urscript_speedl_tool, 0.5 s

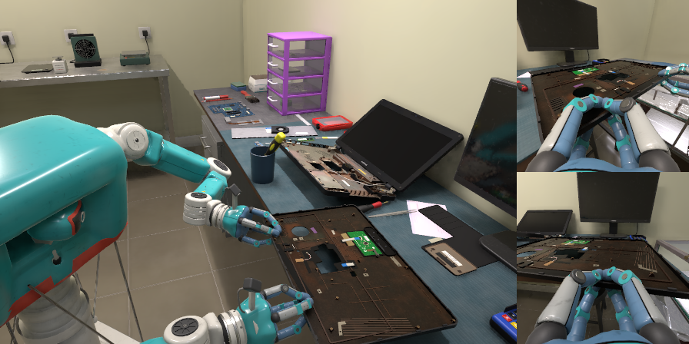R 84 506 447, 91 3 42, 28 71 -65, 1, tips 0 -6 122, 6 0 122, 0 8 123, -8 0 123. L 39 507 648, 90 3 -43, -29 -71 -64, 1, tips 0 5 122, 7 0 122, 0 -9 123, -9 0 123. Camera 564, 0 47 88, 100 0 0

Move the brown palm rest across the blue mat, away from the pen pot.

speedl(in_tool([-0.005, 0.084, 0.048, 0.03, -0.06, -0.01]), a=5) # right
rq_move(255) # right
set_thumb([0.000, 0.000, 0.000]) # right
set_index([0.000, 0.000, 0.002]) # right
set_middle([-0.002, 0.000, 0.000]) # right
set_ring([0.000, 0.000, 0.000]) # right
speedl(in_tool([-0.050, -0.039, 0.062, 0.07, 0.04, -0.02]), a=5) # left
rq_move(255) # left
set_thumb([0.000, 0.000, 0.000]) # left
set_index([0.000, 0.000, 0.000]) # left
set_middle([0.000, 0.000, 0.000]) # left
set_ring([0.000, 0.000, 0.000]) # left
